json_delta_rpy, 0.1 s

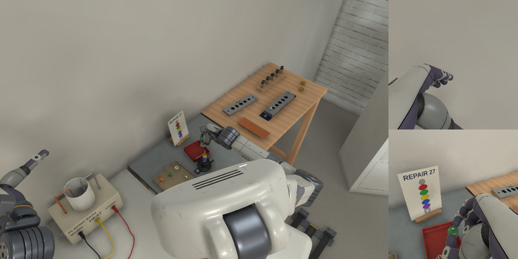R 450 -593 126, 46 18 -87, 49 -87 8, 6, tips 18 32 106, 18 61 108, 6 45 64, -10 41 58, -22 41 52. L 555 24 621, 51 -86 -3, -85 -50 -16, 96, tips 15 12 123, 21 -106 124, 4 -106 125, -13 -107 122, -28 -104 102. Base. Camera 22 145 1098, 37 -58 -73, -85 -53 0

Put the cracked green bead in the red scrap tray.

{"right": {"position": {"x": 7.3, "y": -7.0, "z": -16.8}, "rotation": {"roll": -0.7, "pitch": 1.3, "yaw": 0.8}, "grip": 0.00}}
